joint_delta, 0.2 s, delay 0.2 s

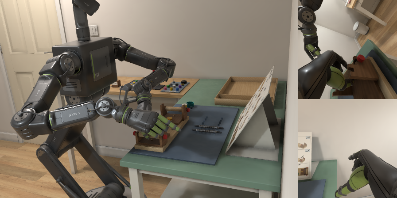R joints 14 63 -15 110 34 -35 75, 562 -341 175, 55 46 -70, 82 -44 36, 69, tips 15 -10 124, 15 103 124, 7 44 74, -10 40 66, -22 39 59. L joints 70 7 -94 100 32 -44 14, 417 -188 73, 47 -15 -87, 0 98 -17, 16, tips 15 -25 124, 15 -69 126, 6 -44 74, -10 -40 66, -22 -39 59. Torso joints 406. Base. Camera 927 -1214 608, -41 85 -31, 91 41 -9

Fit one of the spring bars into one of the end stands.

R524493464497500521456483t500515501i500491501m500500500r500500500l500500500 L513520512534513483506499t500500500i500500500m500500500r500500500l501500500 B500500500
